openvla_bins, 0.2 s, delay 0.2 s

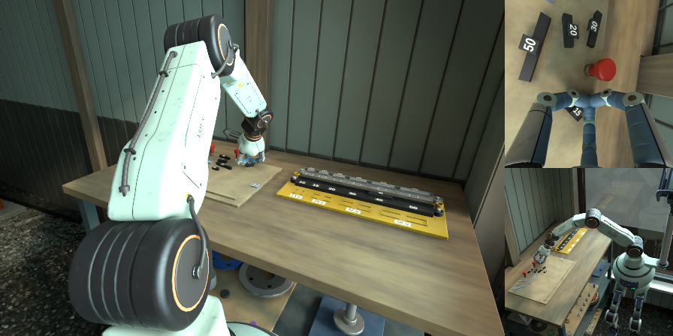R -17 -27 1048, -12 54 83, 76 -49 43, 0, tips 0 -5 133, 6 4 133, -6 4 134. Base. Camera 414, 0 -92 -40

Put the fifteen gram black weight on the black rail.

130 132 118 128 128 128 0 128 128 128 128 128 128 128 128 128 128 128 128
